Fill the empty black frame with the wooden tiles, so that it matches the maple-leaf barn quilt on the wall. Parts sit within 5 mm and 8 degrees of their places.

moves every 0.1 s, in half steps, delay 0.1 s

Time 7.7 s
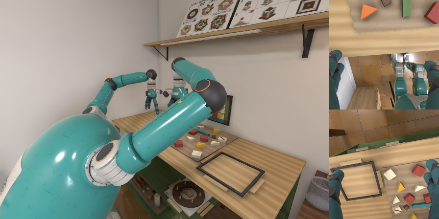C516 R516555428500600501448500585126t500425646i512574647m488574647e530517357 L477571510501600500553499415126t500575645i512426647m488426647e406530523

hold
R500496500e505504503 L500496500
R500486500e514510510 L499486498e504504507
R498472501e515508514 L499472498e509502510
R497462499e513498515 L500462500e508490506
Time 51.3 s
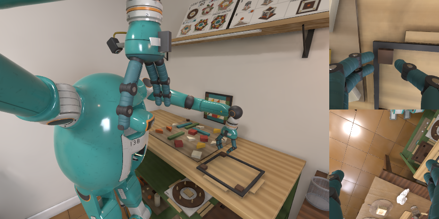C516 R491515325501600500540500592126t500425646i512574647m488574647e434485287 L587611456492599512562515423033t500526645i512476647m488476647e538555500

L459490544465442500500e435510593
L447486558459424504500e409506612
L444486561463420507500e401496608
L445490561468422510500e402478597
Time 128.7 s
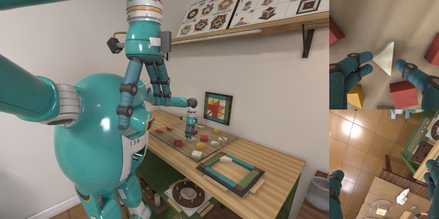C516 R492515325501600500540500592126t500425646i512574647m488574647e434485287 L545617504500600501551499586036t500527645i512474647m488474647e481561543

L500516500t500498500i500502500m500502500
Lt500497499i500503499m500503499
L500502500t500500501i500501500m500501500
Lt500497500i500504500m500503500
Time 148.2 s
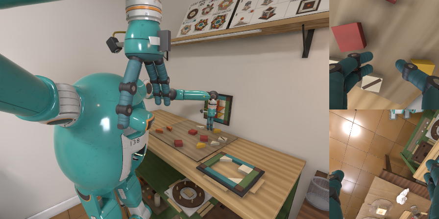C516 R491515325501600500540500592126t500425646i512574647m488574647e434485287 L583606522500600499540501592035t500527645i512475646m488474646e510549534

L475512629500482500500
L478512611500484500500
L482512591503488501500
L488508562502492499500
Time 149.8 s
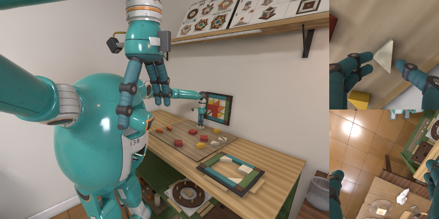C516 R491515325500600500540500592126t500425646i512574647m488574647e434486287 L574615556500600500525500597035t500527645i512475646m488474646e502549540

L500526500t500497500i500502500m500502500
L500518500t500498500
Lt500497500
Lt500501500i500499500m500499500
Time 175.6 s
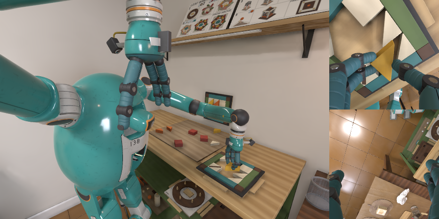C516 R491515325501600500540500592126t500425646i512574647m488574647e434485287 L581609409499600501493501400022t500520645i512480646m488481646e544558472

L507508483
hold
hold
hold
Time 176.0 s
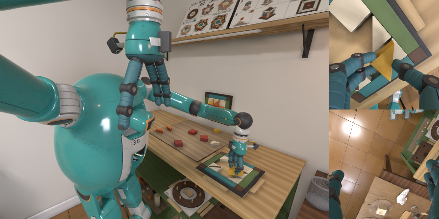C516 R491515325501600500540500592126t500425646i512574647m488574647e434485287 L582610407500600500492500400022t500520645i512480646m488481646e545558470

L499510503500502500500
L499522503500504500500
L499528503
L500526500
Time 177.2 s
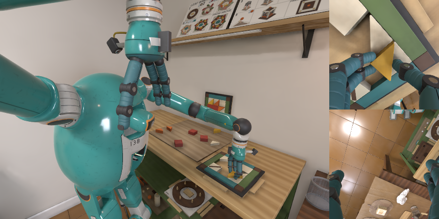C516 R491515325501600500540500592126t500425646i512574647m488574647e434485287 L582617407500600500490500401025t500522645i512478646m488479647e543560470

hold
hold
Lt500502500m500498500
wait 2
Lt500501500
Li500499500
hold
L500498500
L500490500
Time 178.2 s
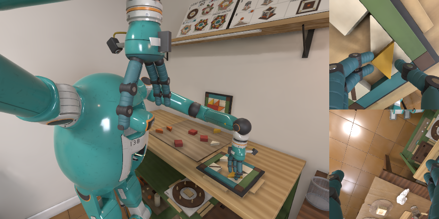C516 R491515325501600500540500592126t500425646i512574647m488574647e434485287 L582617407500600500490500401032t500525645i512475647m488476647e543560470

L500482500
L500472500
L501466502500498500500t500504500i500496500m500496500
L498472521500486500500t500513500i500488500m500487500
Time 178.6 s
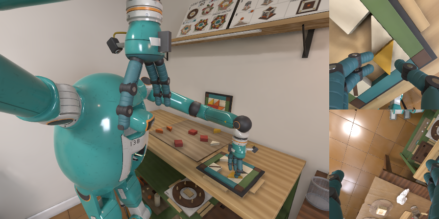C516 R491515325501600500540500592126t500425646i512574647m488574647e434485287 L582612407500600500490500400033t500526645i512475647m488476647e544558471

L495482544500470500500t500513500i500487500m500487500e493506540
L491488574500448500500e485514565
L489486600500432500500e477510589
L485488615501428502500e471506601
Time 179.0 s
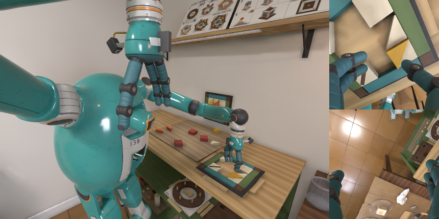C516 R491515325501600500540500592126t500425646i512574647m488574647e434485287 L581608417500600500513500401056t500538645i512464647m488464647e543559479

L485490620501428502500e464502601
L485494622501432502500m500499500e457500599
L487496619501438502500
L485500620501442502500
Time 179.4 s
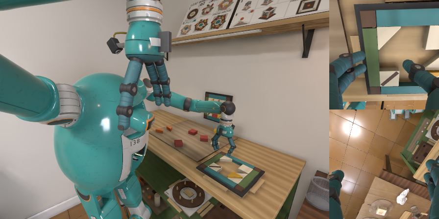C516 R491515325501600500540500592126t500425646i512574647m488574647e434485287 L577605446500600500566500425059t500539645i512462647m488463647e532559507

L485500620501448502500
L485502622500452500500
L485504622500458500500
L485508622501464502500e435470568
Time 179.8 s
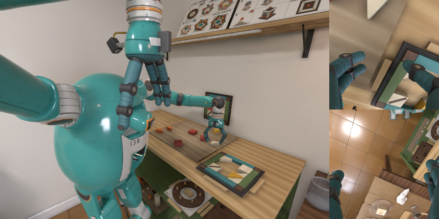C516 R491515325501600500540500592126t500425646i512574647m488574647e434485287 L574605469500600500588500453059t500539645i512462647m488462647e522555522

L486512617501468502500e438472557
L486514605501476502500e445474546
L488512583502484499500
L492512557502490499500
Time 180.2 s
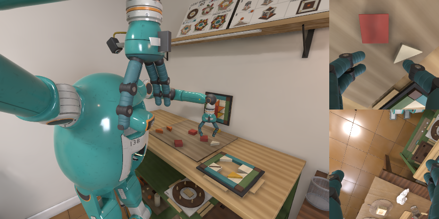C516 R491515325501600500540500592126t500425646i512574647m488574647e434485287 L571608497500600500597500476059t500539645i512462647m488462647e507547537

L496508535500494500500
L499506517
hold
L500500500
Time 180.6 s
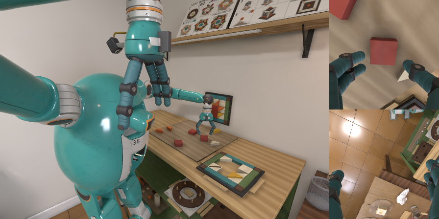C516 R491515325501600500540500592126t500425646i512574647m488574647e434485287 L570609503500600500598500480059t500539645i512462647m488462647e504546539

hold
hold
L497510505502502499500
L496520508
L497530505
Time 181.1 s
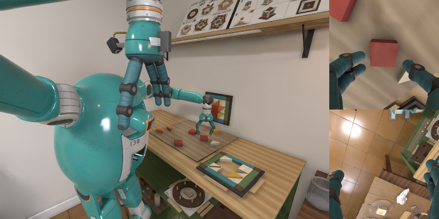C516 R491515325501600500540500592126t500425646i512574647m488574647e434485287 L570611504500600501598500479059t500539645i512462647m488462647e504546539

L501532502t500499500i500501500m500501500
L500526500t500496500i500503500m500503500
L500518500t500499500i500501500m500501500
Lt500496500i500503500m500503500
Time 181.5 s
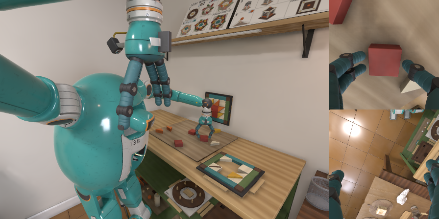C516 R491515325501600500540500592126t500425646i512574647m488574647e434485287 L570617505500600501598500479056t500537645i512463647m488463647e504549538

Lt500501500i500501500m500500499
Lt500496500i500504500m500504500
Lt500495500i500505500m500505500
Li500505500
Lt500495500i500505500m500505500
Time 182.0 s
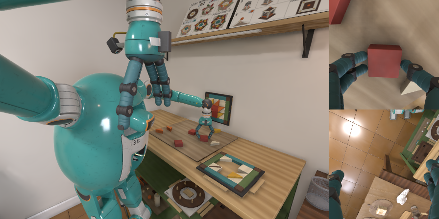C516 R491515325501600500540500592126t500425646i512574647m488574647e434485287 L570617505500600501598500479050t500534646i512466647m488467647e504550538

Lt500497500i500502500m500502500
Lt500493499i500504499m500504499
Lt500490497i500507498m500507498
Lt500489497
L500498500t500489497i500509498m500509498
L500488500
L500476500m500509499
L500464500
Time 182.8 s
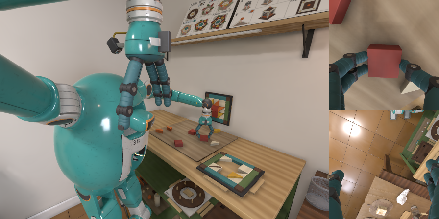C516 R491515325501600500540500592126t500425646i512574647m488574647e434485287 L570615505500600501598500479046t500532645i512468646m488468646e504548539

L500458500
L500462500
L501470502
L501482502
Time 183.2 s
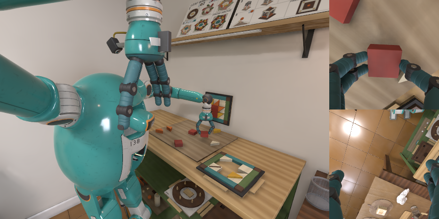C516 R491515325501600500540500592126t500425646i512574647m488574647e434485287 L570607504500600501598500479046t500532645i512468646m488468647e504544540

L500494500
hold
hold
L502496479500516500500
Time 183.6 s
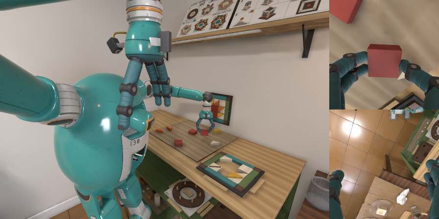C516 R491515325501600500540500592126t500425646i512574647m488574647e434485287 L570606505500600501598500479046t500532645i512468646m488468647e504543540

L504490451500536500500
L506486417499558503500e541522471
L508488389497578503500
L509490374497590503500
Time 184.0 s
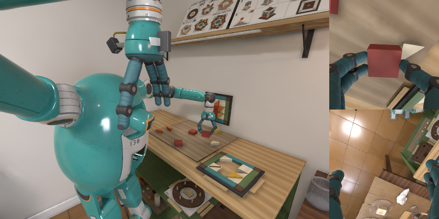C516 R491515325501600500540500592126t500425646i512574647m488574647e434485287 L571603488499600500581501441046t500532645i512468646m488468647e513547533

L508494370496594501500
L507498366494594502500
L506500369494594502500
L507502368494594502500
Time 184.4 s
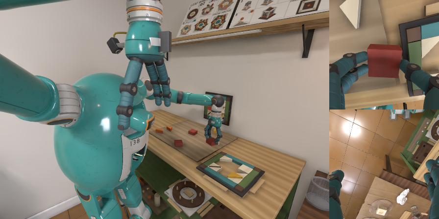C516 R491515325501600500540500592126t500425646i512574647m488574647e434485287 L572603459496600500522500402046t500532645i512468646m488468647e528554516

L507504368492596502500e559526398
L507508368492594500500
L506512370492592500500
L506512389492580500500
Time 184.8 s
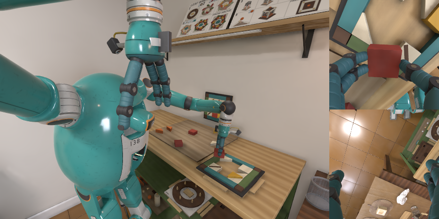C516 R492515325501600500540500592126t500425646i512574647m488574647e434485287 L574605430493600499452496412046t500532645i512468646m488468647e540558493

L505514413494564500500
L502512439494546500500
L501508462496528499500
L501504483498514501500
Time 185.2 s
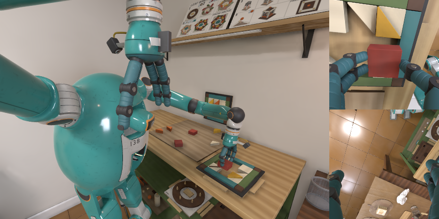C516 R491515325501600500540500592126t500425646i512574647m488574647e434485287 L574608415492600498424492436046t500532645i512468646m488468647e543558480

L501502496
hold
hold
hold
L500508500502500499500
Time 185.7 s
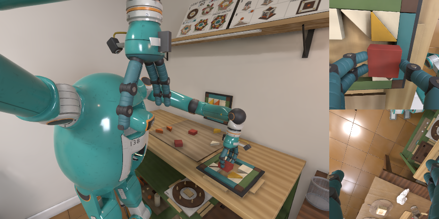C516 R491515325501600500540500592126t500425646i512574647m488574647e434485287 L575608415491600498423492437046t500532645i512468646m488468647e543558480

L500518500504500499500
L500526500504500501500
L498530501
L497530499
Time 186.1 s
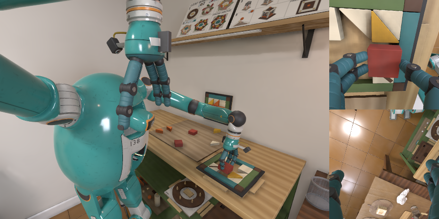C516 R491515325501600500540500592126t500425646i512574647m488574647e434485287 L575612415491600501423493437046t500532645i512468646m488468647e543559478

L500524500
L500514500
L499506498
L499504498
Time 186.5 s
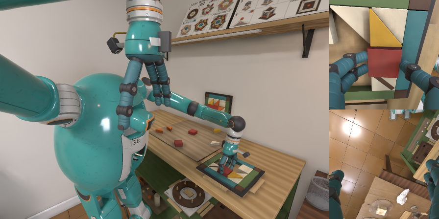C516 R491515325501600500540500592126t500425646i512574647m488574647e434485287 L574617415491600500423493437046t500532645i512468646m488468647e542561478

L500506500t500492499i500506500m500507499
Lt500497500i500502500m500502500
Lt500501500i500499500m500499500
Lt500502500i500498500m500498500
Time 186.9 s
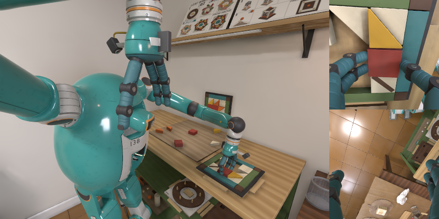C516 R491515325501600500540500592126t500425646i512574647m488574647e434485287 L574618415491600500423493437047t500533646i512468647m488468647e542561478

Lt500503500i500497500m500497500
hold
hold
hold
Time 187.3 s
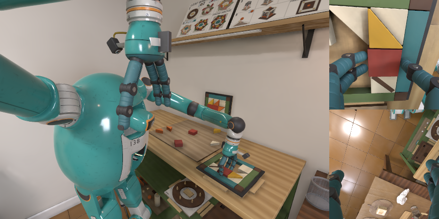C516 R491515325501600500540500592126t500425646i512574647m488574647e434485287 L574618415491600500423493437053t500536646i512465647m488465647e542561478

L499500498
L497498497
L494498495
hold
L497500499
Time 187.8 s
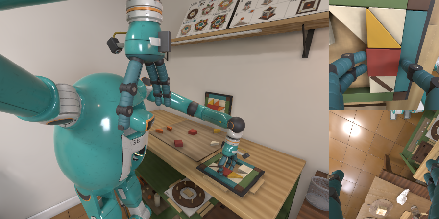C516 R491515325501600500540500592126t500425646i512574647m488574647e434485287 L574618414491600500423493437054t500536646i512465647m488465647e542561478

hold
hold
L503494501
L503484503e501500502
L503468503
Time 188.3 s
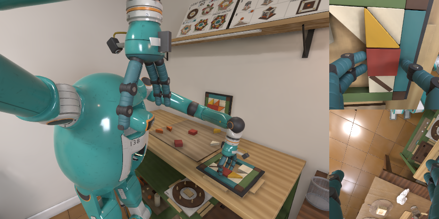C516 R491515325501600500540500592126t500425646i512574647m488574647e434485287 L574617414491600500423493437054t500536646i512465647m488465647e542561478

L502460506498500501500t500496500i500504500m500504500
L503466524490500503500t500495500i500505500m500505500
L503484549479500506500t500495500i500505500m500505500
L503490583471500507500t500495500i500505500m500505500
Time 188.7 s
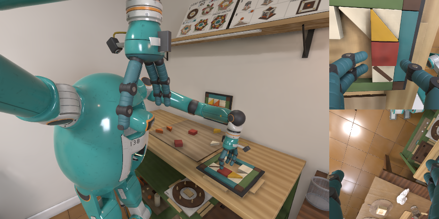C516 R491515325501600500540500592126t500425646i512574647m488574647e434485287 L574610416490599497423491437049t500533646i512467647m488467647e543559481

L499488611466502506500t500495500i500505500m500505500
L493490626465502500500t500497499i500502499m500502499e428494639
L487492634467500495500t500494498i500505499m500505499e411488638
L481492634474500489500t500498500i500501500m500502500
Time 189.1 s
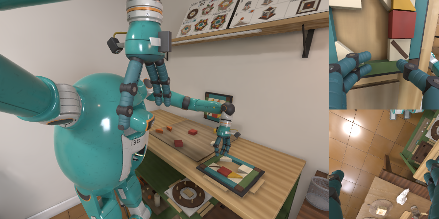C516 R491515325501600500540500592126t500425646i512574647m488574647e434485287 L573607442488595471422473444038t500528645i512472646m488472646e527557516

L475494629479500486500t500495500i500504500m500504500
L471498618485498484500t500502501i500500501m500500501
L468500608491498484500m500499500e407440579
L466500600495498485500e411442563
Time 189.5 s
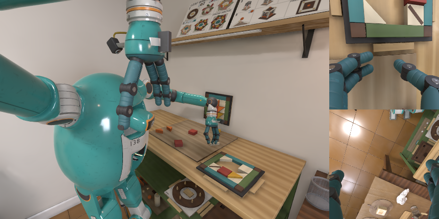C516 R491515325501600500540500592126t500425646i512574647m488574647e434485287 L569605466497591458419474448032t500524645i512475646m488475647e510550534

L463500597500498485500m500499500e409486545
L458502601504500486500e398518536
Re502500499 L449504608509498487500e392510531
L442498612512498486500e391496525
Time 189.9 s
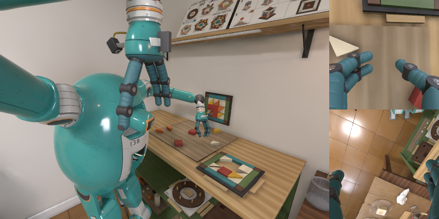C516 R492515325500600500540500592126t500425646i512574647m488574647e434485287 L559605490509590458416484448036t500527645i512474647m488474647e483545547

L436498612515500489500
L433500609520500492500
L429504603524502495500
L427502596525502499500
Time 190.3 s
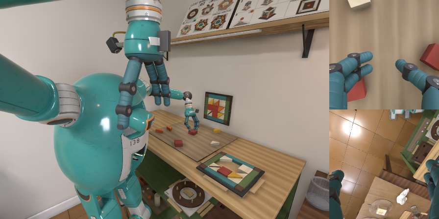C516 R491515325501600500540500592126t500425646i512574647m488574647e434485287 L548605511516593467415496447036t500527645i512474647m488474647e466543550

L424502593525502505500e424484496
L422504587523504507500e429508488
L420510581523504512500e436526482
L420512575522504516500e444526482
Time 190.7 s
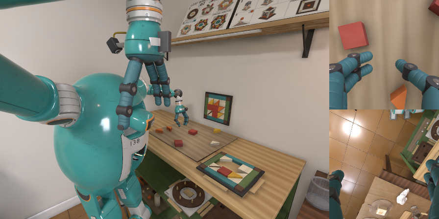C516 R491515325501600500540500592126t500425646i512574647m488574647e434485287 L531605532515598484414505449036t500527645i512474647m488474647e448542549

L431512561517504516500e460518485
L443510547515502514500e472504490
L459510531510502512500
L475506520504502507500
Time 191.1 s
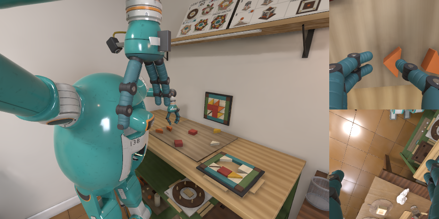C516 R491515325501600500540500592126t500425646i512574647m488574647e434485287 L515608547504600497412502452036t500527645i512474647m488474647e438545546

L488502510501500504500
hold
hold
L494500487502502499500e492518494
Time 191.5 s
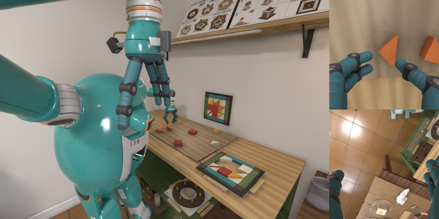C516 R491515325501600500540500592126t500425646i512574647m488574647e434485287 L512609550500600499412500452036t500527645i512474647m488474647e436544545

L491504478e486534488
L493514485e495530489
L498528494
L501534497
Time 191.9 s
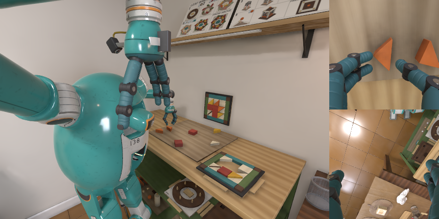C516 R491515325500600500540500592126t500425646i512574647m488574647e434485287 L510611547500600500412501453036t500527645i512474647m488474647e435550543

L500534500i500501500
L500526500t500496499i500504499m500503499
L500516500t500498500i500502500m500502500
Lt500496499i500503499m500503499
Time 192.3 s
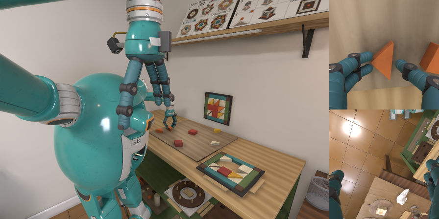C516 R491515325501600500540500592126t500425646i512574647m488574647e434485287 L511617547501600500412501453033t500526645i512476647m488475646e435552543

L500502500t500500501i500499500m500501500
Lt500497500i500504500m500503500
Lt500496500i500504500m500504500
Lt500495500
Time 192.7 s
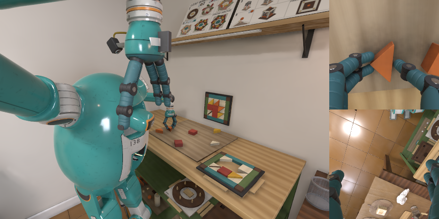C516 R491515325501600500540500592126t500425646i512574647m488574647e434485287 L511618547501600500412501453030t500524645i512477646m488476646e435552543

Lt500495500i500505500m500504500
Lt500499500i500501500m500501500
Lt500496498i500503499m500503499
Lt500492497i500506498m500506498
Lt500491497i500507498m500507498
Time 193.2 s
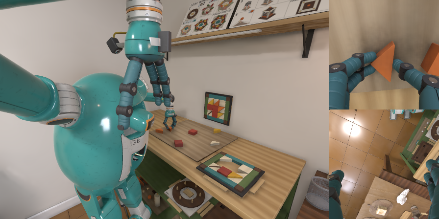C516 R491515325501600500540500592126t500425646i512574647m488574647e434485287 L511618547501600500412501453024t500521645i512480647m488479646e435552543

L500498500t500491497i500508498m500507498
L500488500t500491497
L500476500m500507498
L500464500
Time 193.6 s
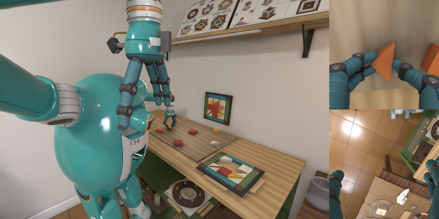C516 R491515325501600500540500592126t500425646i512574647m488574647e434485287 L511616547501600500412501453022t500520645i512481646m488480646e435551543

L500458500
L501460502
L500470500e499492503
L500484500
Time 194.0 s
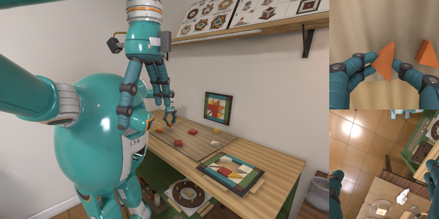C516 R491515325501600500540500592126t500425646i512574647m488574647e434485287 L510608547501600500412501453022t500520645i512481646m488480646e435547544

hold
hold
L500500500
L504500499
L517496493500496500500
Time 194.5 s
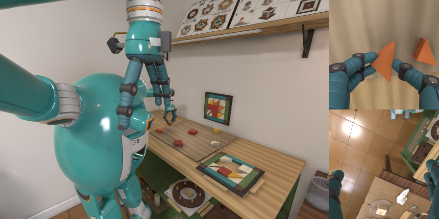C516 R491515325501600500540500592126t500425646i512574647m488574647e434485287 L511606547501600500412501453022t500520645i512481646m488480646e435547544

L535494483500492500500
L560492469500486500500
L581490456500482500500
L592490445500478500500
